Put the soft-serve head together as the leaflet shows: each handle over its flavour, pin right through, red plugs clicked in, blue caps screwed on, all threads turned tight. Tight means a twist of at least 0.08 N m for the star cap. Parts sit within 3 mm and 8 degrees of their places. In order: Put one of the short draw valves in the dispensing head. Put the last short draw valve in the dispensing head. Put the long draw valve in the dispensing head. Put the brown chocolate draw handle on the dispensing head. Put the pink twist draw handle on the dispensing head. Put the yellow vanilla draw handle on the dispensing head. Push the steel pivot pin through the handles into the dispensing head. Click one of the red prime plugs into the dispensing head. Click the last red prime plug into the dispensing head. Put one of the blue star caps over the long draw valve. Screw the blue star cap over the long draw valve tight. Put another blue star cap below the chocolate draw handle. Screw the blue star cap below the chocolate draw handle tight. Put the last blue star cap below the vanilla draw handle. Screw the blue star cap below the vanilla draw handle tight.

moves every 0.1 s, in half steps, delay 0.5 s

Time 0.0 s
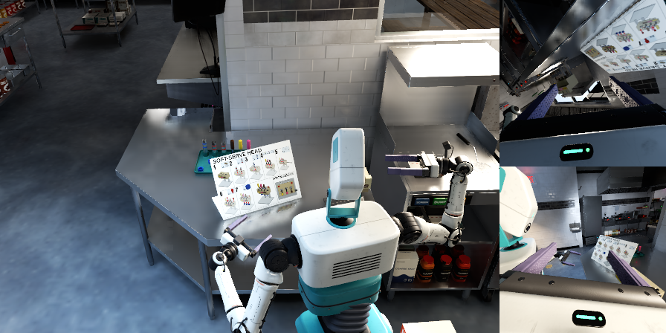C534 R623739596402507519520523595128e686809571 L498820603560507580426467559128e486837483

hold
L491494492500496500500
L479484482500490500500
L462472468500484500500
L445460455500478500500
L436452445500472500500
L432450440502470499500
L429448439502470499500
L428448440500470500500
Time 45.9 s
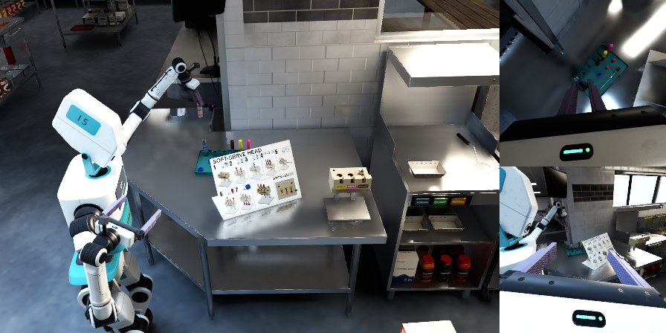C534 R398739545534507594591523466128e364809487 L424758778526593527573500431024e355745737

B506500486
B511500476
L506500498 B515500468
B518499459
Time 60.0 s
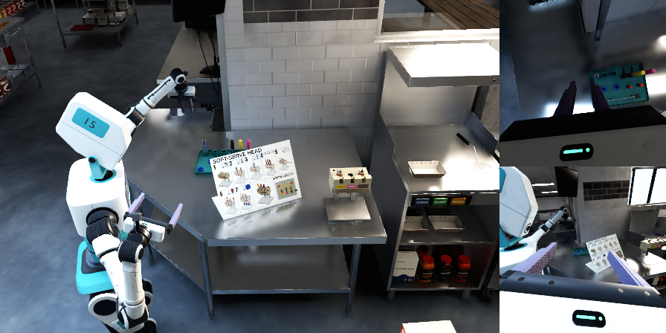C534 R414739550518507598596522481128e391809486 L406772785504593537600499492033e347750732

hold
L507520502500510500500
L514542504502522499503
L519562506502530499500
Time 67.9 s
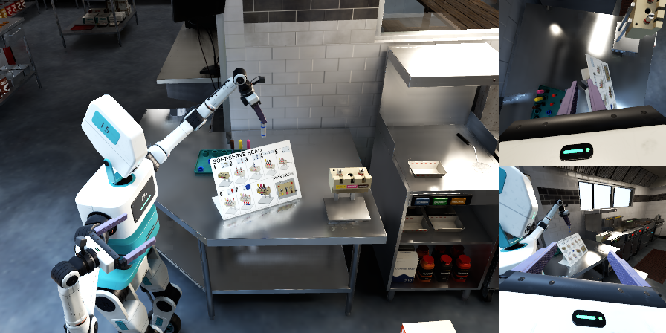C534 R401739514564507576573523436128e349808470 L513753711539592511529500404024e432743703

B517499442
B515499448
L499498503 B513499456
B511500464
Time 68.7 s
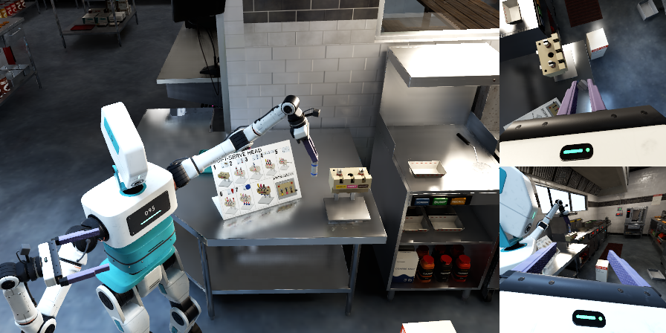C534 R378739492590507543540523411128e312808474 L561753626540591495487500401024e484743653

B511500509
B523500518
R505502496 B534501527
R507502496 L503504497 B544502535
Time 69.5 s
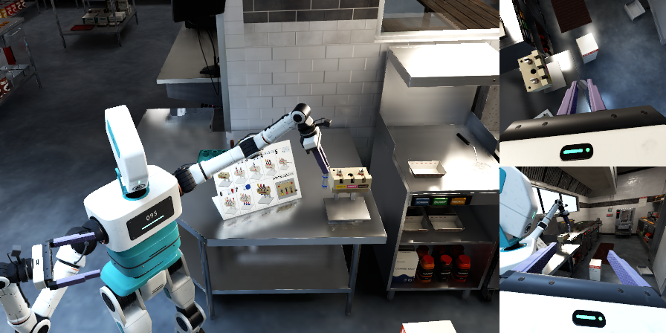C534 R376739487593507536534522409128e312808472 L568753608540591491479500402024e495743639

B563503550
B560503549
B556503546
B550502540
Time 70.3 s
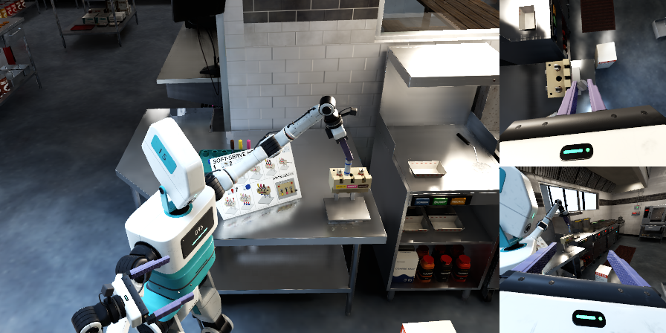C534 R447739462579507561559523422128e386808430 L597753633540591503508500400024e516743642

hold
hold
hold
hold
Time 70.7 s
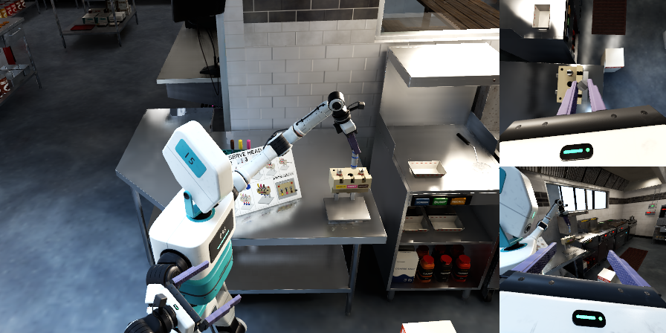C534 R475739458571507570567523429128e418808420 L606754644540591507519500402024e524743645

L501500502500498500500
L501506508500490500500
L499516517500480500500
L500524525500470500500
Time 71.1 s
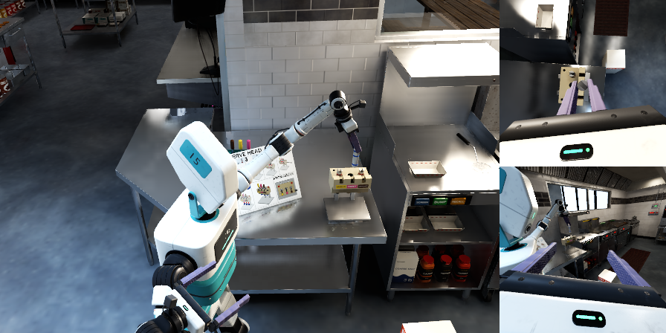C534 R478739458570507571568522430128e423808419 L606753646540591508520500402024e525743645

L501526529500464500500
L501526529500464500500
L499526530500464500500
L499528530500464500500
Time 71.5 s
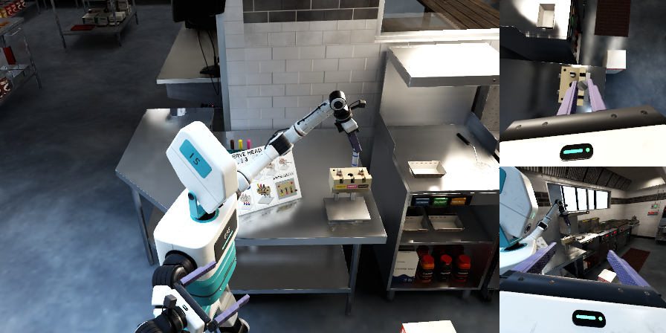C534 R479739458571507571568523430128e423808419 L607754647539591509523500403024e525743645

L499528528500464500500
L499530528500464500500
L498532526500468500500
L499534517500480500500
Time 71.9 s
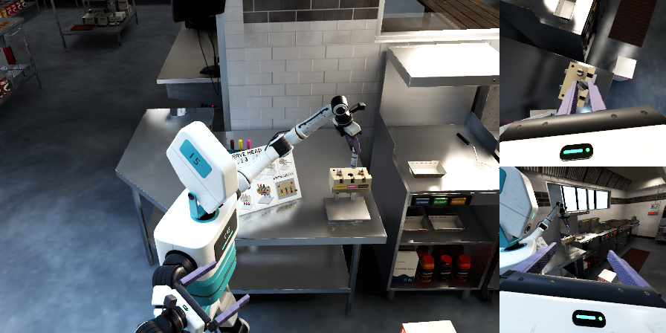C534 R479739458571507571568523430128e423808419 L607759653536591519547500412024e525746646

L501534508500490500500
L500522500
hold
hold
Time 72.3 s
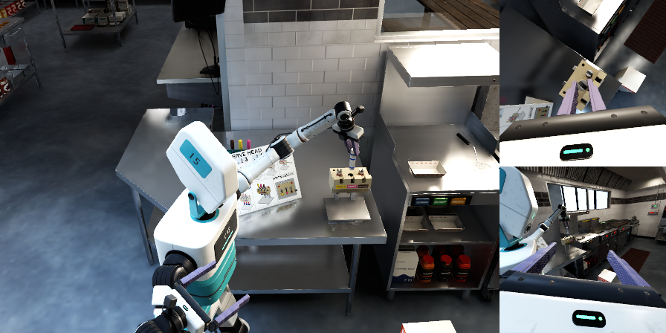C534 R479739458571507571568523430128e423808419 L606766659529591528570500429024e526749646

hold
L500498500
hold
L500506500502500499500
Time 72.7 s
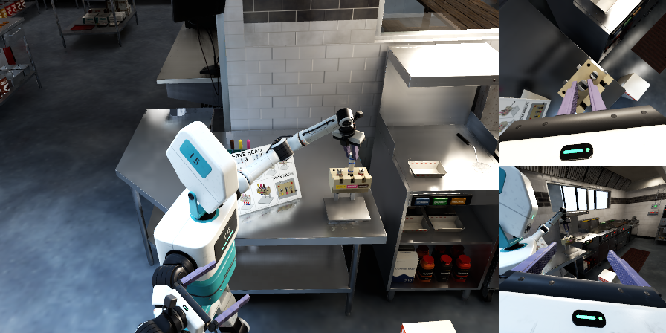C534 R479739458571507571568523430128e423808419 L607773662526591531577500436024e526752648

L499514498
L499518498
L500518500
L500526500
L500536500e489512516
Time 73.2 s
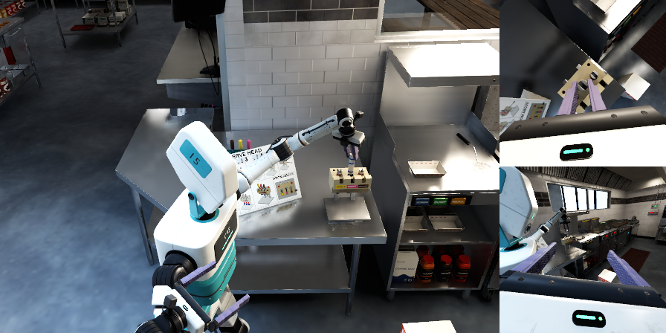C534 R479739458571507571568523430128e423808419 L606773662526592531577500436024e526752648

L500544500
L500546500
L500546500
L500542500
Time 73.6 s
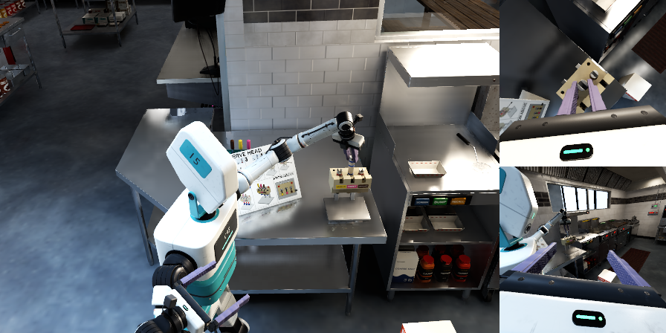C534 R479739458571507571568523430128e423808419 L606777662526591532577500436024e525754649

L500534500
L500522500
L499510498
hold
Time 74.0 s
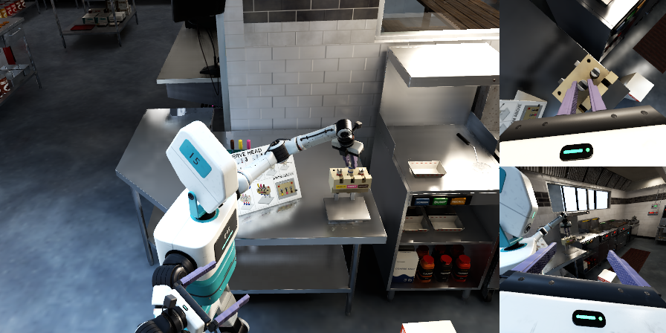C534 R479739458571507571568523430128e423808419 L607786661526591532577500436024e523758653

hold
hold
L500502500500500500510
L500502500500500500509
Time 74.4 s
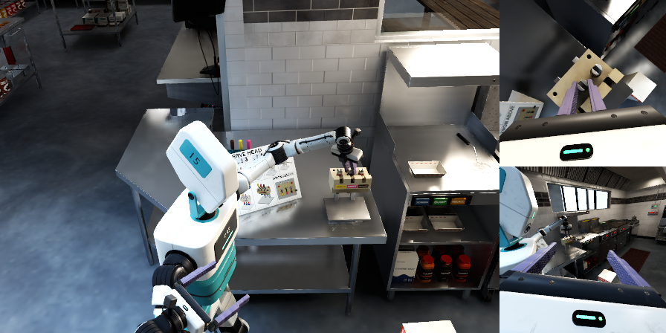C534 R479739458571507571568523430128e423808419 L607794662526591532577500436024e521761655

hold
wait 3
L498490501
L497476497
L496460493
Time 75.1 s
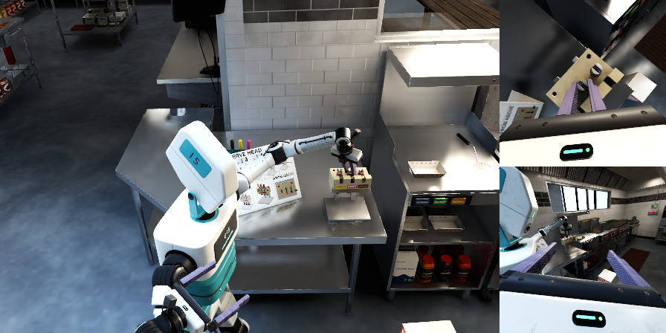C534 R479739458571507571568523430128e423808419 L606794661526591532577500436028e521761655

L492446490
L493438492
L496434495
L499442498
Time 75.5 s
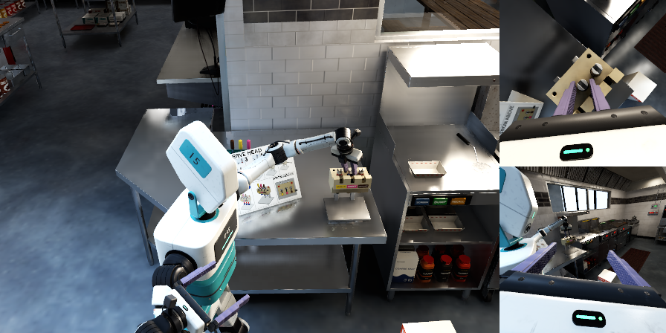C534 R479739458571507571568523430128e423808419 L606794661526591532577500436033e521761655

L501456502
L501472504
hold
hold
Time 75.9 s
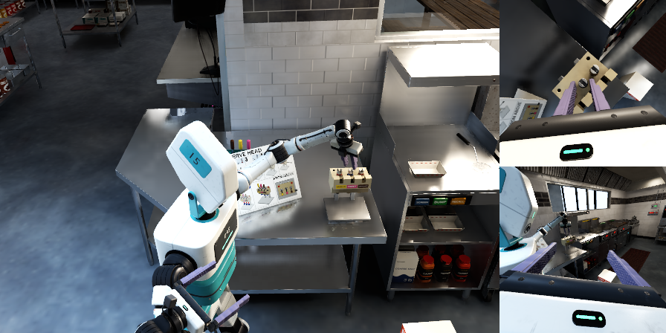C534 R479739458571507571568523430128e423808419 L605784660526591532577500436033e523758653

hold
B497500499
B490500495
B481500490
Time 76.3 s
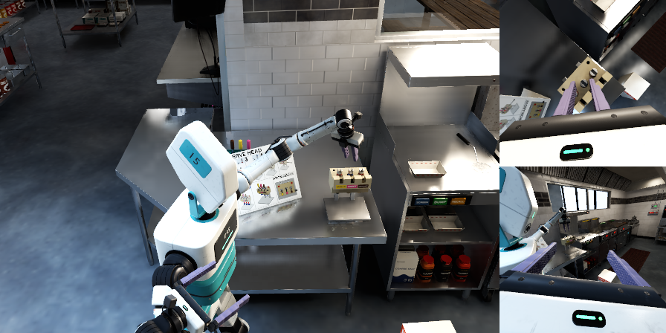C534 R479739458571507571568523430128e423808419 L605772660526591531577500436033e526753649

B472500486
B463501481
B455501477
R496498501 L500498500 B448501473
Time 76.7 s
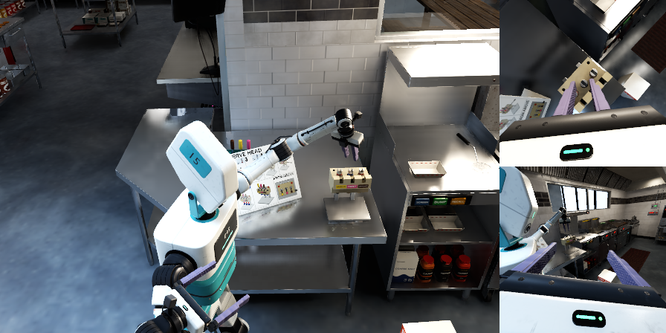C534 R478739458571507570568523430128e422808419 L605772660526591532577500436033e525752649

B442502471
B438502468
B435502467
B433502466
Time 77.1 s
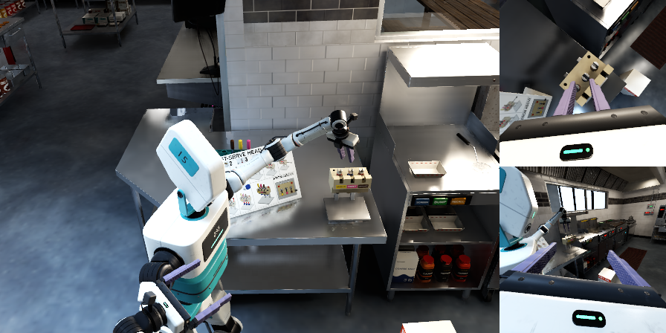C534 R464739461573507568565523427128e406808424 L599772656527591531574500433033e519752649

B433502466
L500500500 B435502466
B438502468
B442502470
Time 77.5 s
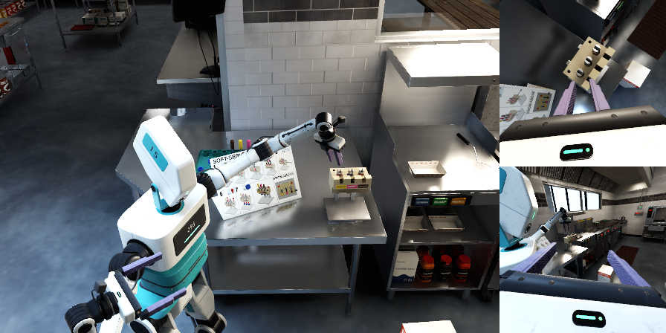C534 R432739468579507561558523422128e371808437 L585772651530591528568500426033e504752650

B447502473
B454501476
B461500480
L502502499 B470500484
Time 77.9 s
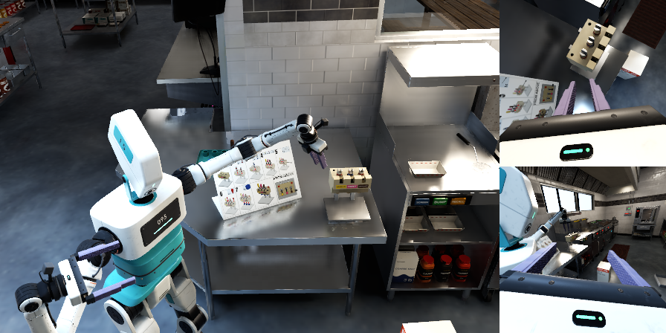C534 R396739480585507552549522416128e333808456 L567772646533591525560500420033e487752654

R504502499 L501502502 B479500489
L503502501e496494506 B489500494
B495500501
B494500513
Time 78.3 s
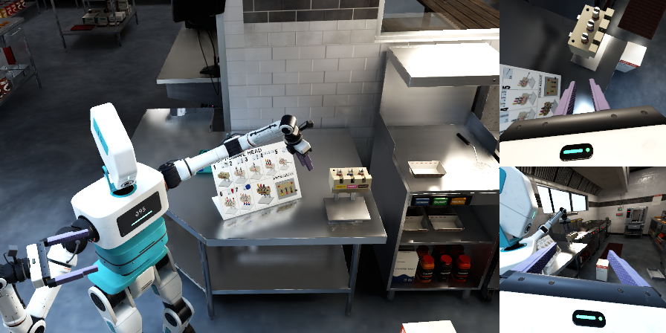C534 R371739492589507545542522412128e303808474 L554772644535591522553500415033e474752658

B488500527
L498500507 B480500541
L496498508 B474499553
R499498503 L497498505 B470498562
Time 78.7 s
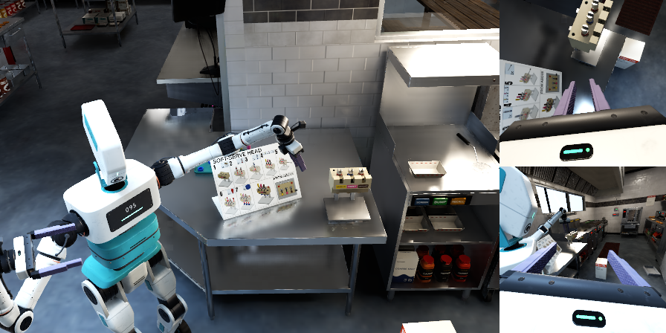C534 R357739499591507541538522410128e291808482 L547772643536591520549500413033e468752661

R500500500 B467498568
R500500500 L498500501 B466498570
B466498569
B468498566
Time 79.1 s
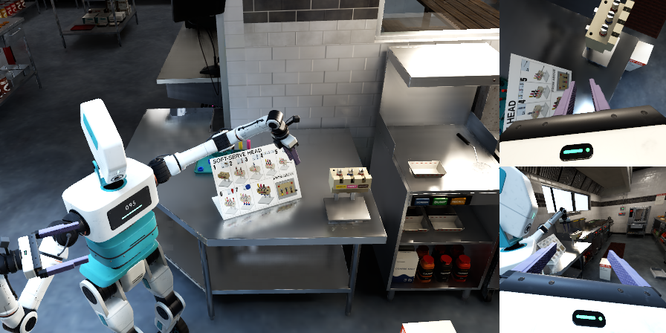C534 R361739503587507548545523414128e296808481 L539772661534591523556500417033e459752673

B472498559
B477499549
L503500497 B483499536
L503500497 B490499522
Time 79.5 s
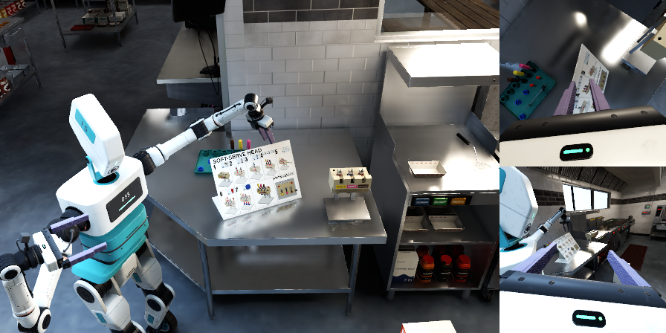C534 R367739514578507563560523423128e309808481 L514772701530591529570500428033e429752702

hold
R501502496 L504500494
hold
hold
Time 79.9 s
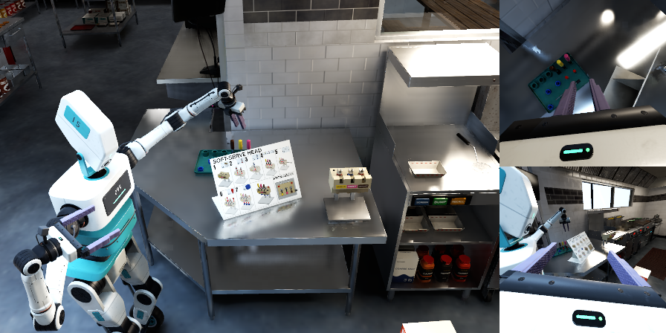C534 R372739528563507578575522438128e320808483 L476772742523591534583500444033e398752723

hold
hold
hold
L497512509500504500500
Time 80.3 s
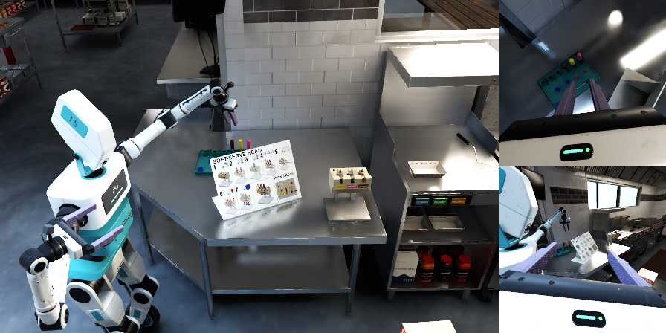C534 R373739530560507580577522440128e323808483 L469772748522591535585500447033e391752726

L493526523500508500500
L488546540500512500500
L485560551500516500503
L483566558500518500500
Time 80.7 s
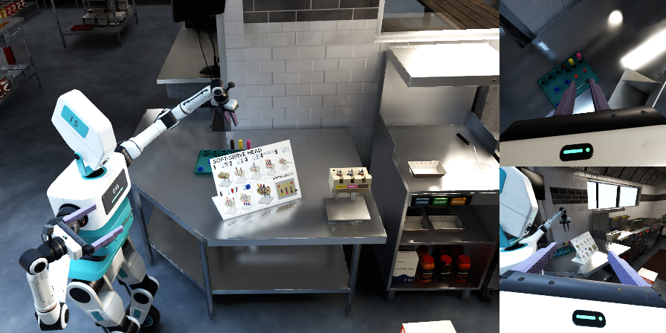C534 R373739530560507580577523440128e323808483 L469772748521591535585500448033e392752725

L483568558498520501500
L481570559498520501500
L482570561500520500500
L482570561500520500500
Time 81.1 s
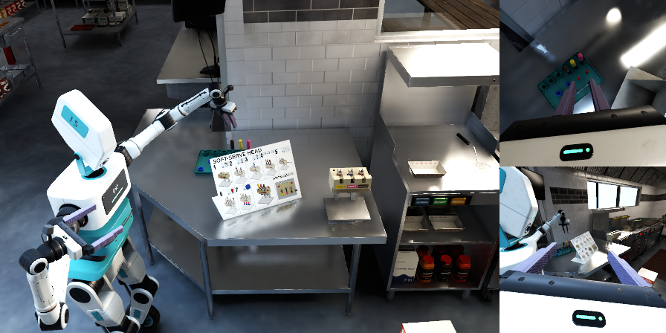C534 R373739530560507580577523440128e323808483 L467780754524591534581500442033e387755730

L483568556500518500500
L486562549500516500500
L492552540499512498500
L500542527499506498500
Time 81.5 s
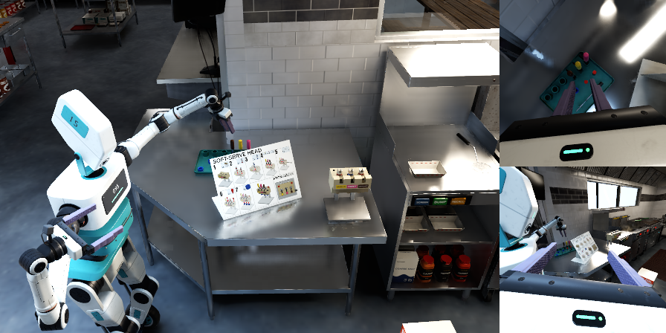C534 R372739530560507580577523440128e323808483 L463793765528591530573500431036e377763737

L506532513
L506518504
hold
hold
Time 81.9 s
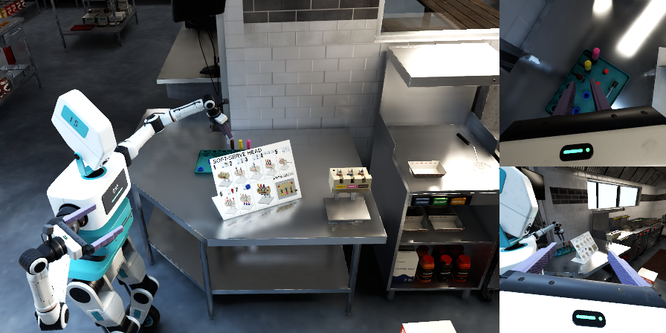C534 R372739530560507580577523440128e323808483 L459810779532591525561500421036e369766741

hold
hold
L508514504500502500500
L513528508
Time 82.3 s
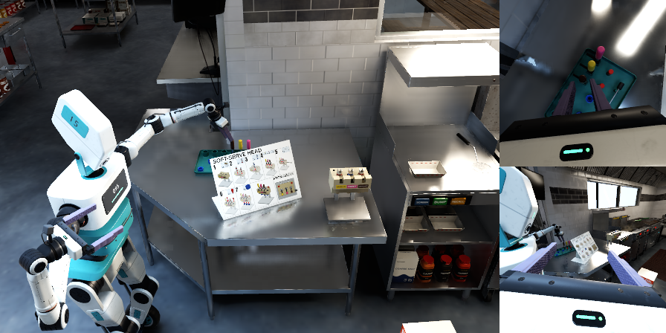C534 R372739530560507580577523440128e323808483 L460815782533591525560500420036e368767741

L516538510501502502500
L514538510
L513536508
L511528507
L506516504
hold
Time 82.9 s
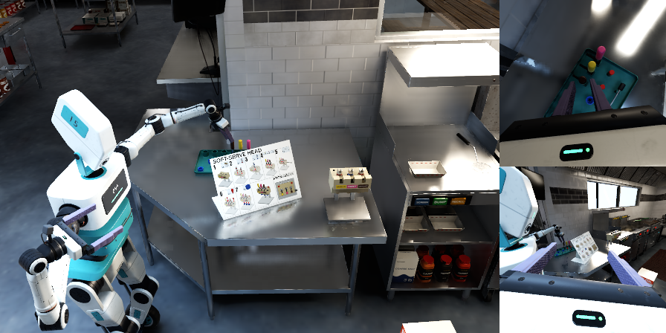C534 R372739530560507580577523440128e323808483 L462818783533591524560500420036e370768741

hold
L500500500500500500464
hold
L500500500
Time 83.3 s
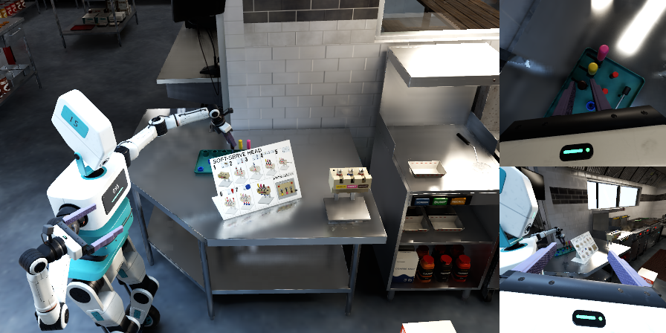C534 R372739530560507580577523440128e323808483 L464826785532592524559501419036e374769739

hold
hold
hold
hold
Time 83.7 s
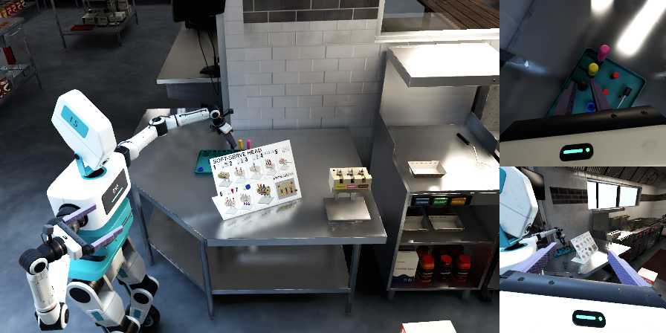C534 R372739530560507580577523440128e323808483 L465827785532591524559501419036e374769739

hold
L500478500
L500456500
L499438498
L498428494500502500500
L498426480500504500500e499480498
L494426464500506500500e490480501
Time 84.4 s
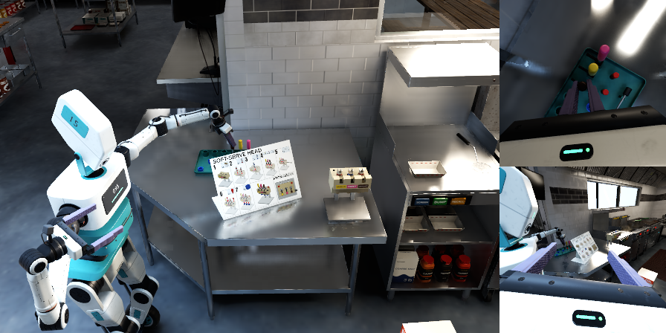C534 R372739530560507580577523440128e323808483 L465827785532592524559501419020e374769739

L490422449500510500500
L487418435500514500500
L488414430500514500500
L487414428498514501500
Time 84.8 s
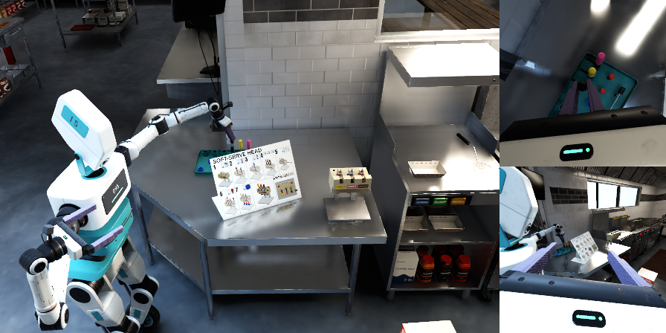C534 R373739530560507580577523440128e323808483 L464816785532592524559500419020e375767738

L491416427499514503500
L492418425501514502500
L499420420500516500500
L505424418498516501500
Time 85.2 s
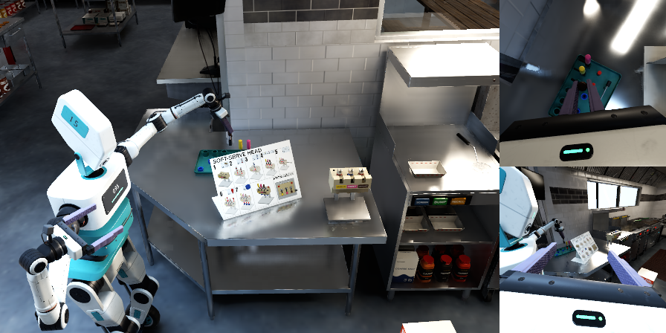C534 R372739530560507580577523440128e323808483 L463797773535591522552501415020e372764739

L516432413498516501500
L524440408500518500500e539462466
L537450406500518500500e542458461
L545458405500516500500
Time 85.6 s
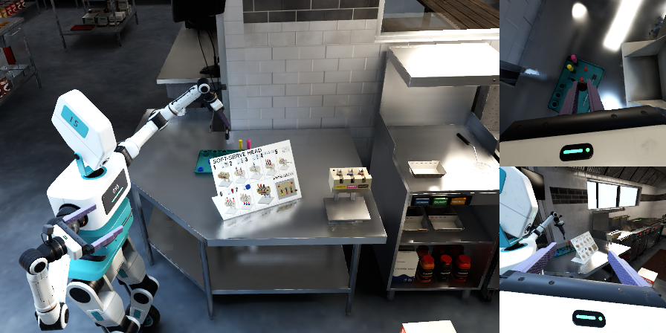C534 R373739530560507580577523440128e323808483 L460778758537591518543501410020e375760738

L553470405500516500500
L558480407500516500500
L562488412499514498500
L562494421499514498500
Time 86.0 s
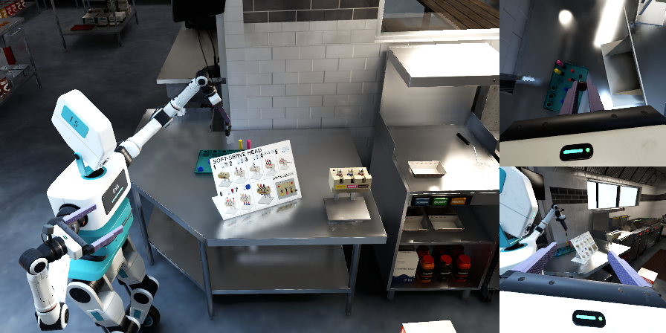C534 R373739530560507580577523440128e323808483 L464762738539591513531500405020e383752732

L552498439499510498500
L535500459501506497500
L517500482
L505498496500502500500
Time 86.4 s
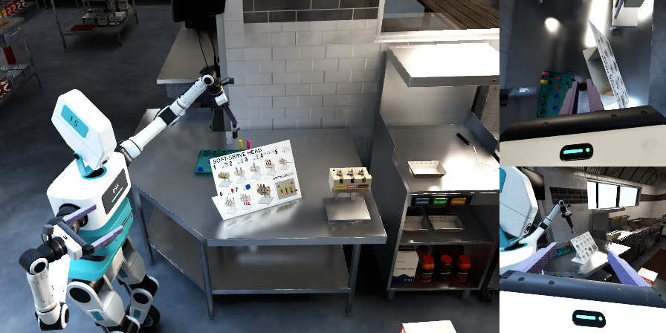C534 R373739530560507580577523440128e323808484 L475755718539592508519501402020e395744720

hold
hold
B501500499
B505500493
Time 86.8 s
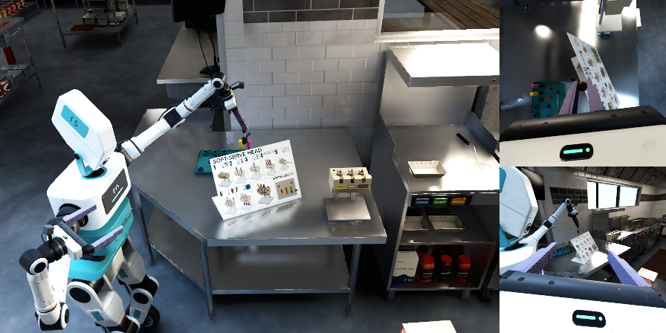C534 R373739530560507580577523440128e323808484 L487754704540592505511500401020e402741708

B514500482
B524499469
R505502496 L504504494 B534499456
L504502494 B542498446
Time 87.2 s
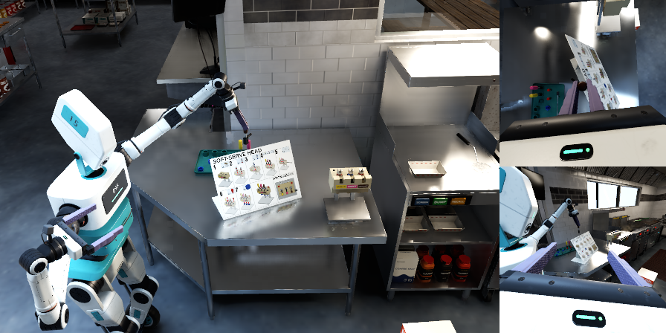C534 R372739530560507580577523440128e323808484 L487754703540592505510500401020e403740707

R499500498 L503500495 B548497438
B552497432
B555497428
B556496427
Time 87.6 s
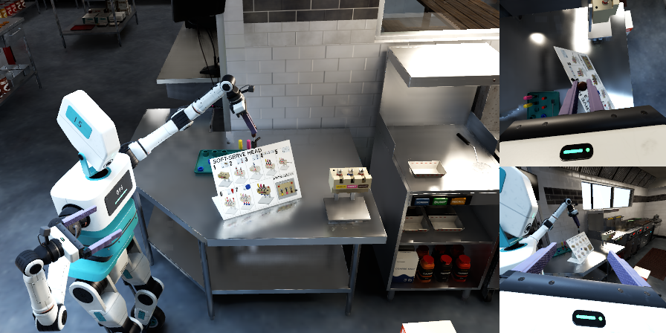C534 R373739526564507576574522436128e322808482 L497754693541591502505500400020e413740702

B555496428
L499498498 B552496431
L498498501499500498500 B548497436
R498500501 B542498444
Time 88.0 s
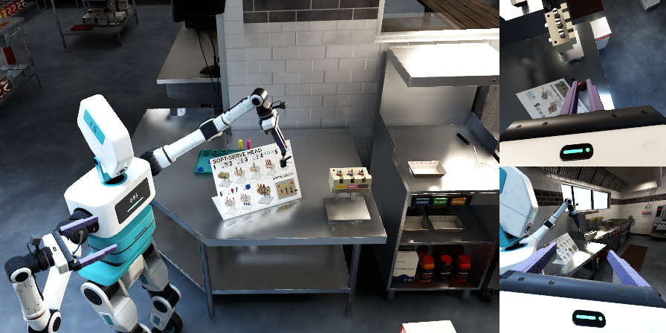C534 R376739511577507563560522424128e317808478 L529754651540592495486500401020e448740676

B535498454
B526499466
R499500503 B516500478
L498496507 B507500491
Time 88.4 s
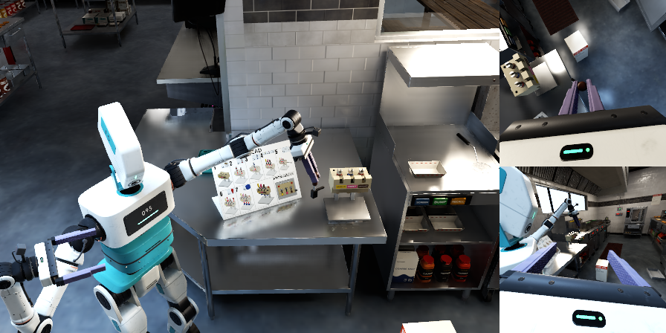C534 R376739491590507542540523411128e311808474 L559755589537592485462501407020e483740637

B505500503
L499498504 B510500514
R504500499 B520500524
L506504498 B529501534
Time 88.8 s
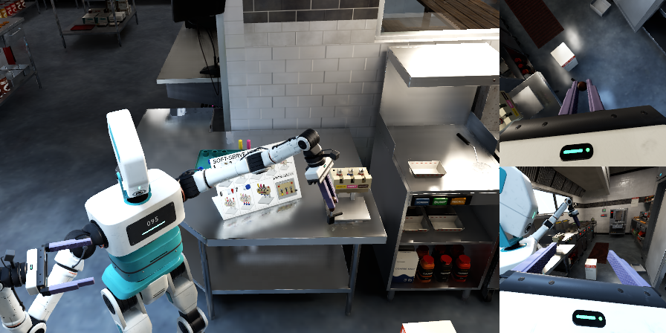C534 R373739480595507530528523407128e306808472 L568755554535592481451501413020e500740609

L504504501 B537502543
R504500499 B544502551
B550502559
L502500499 B555503565
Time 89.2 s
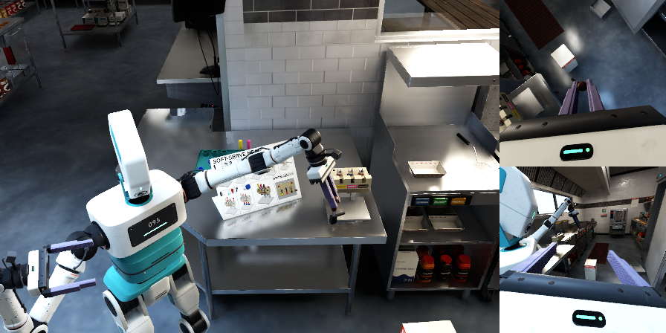C534 R377739478595507532530522407128e309808469 L570754556536591481452500412020e503741607

B560504570
B563505574
B564505577
B565505578
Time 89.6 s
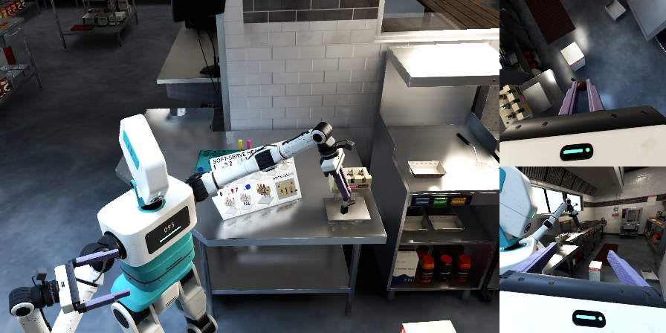C534 R405739467589507545543522412128e335808451 L584754572538591486465500406020e510741613

L499500503 B565504577
R501500502 B563504575
B560504573
L498500501500498500500 B557504569
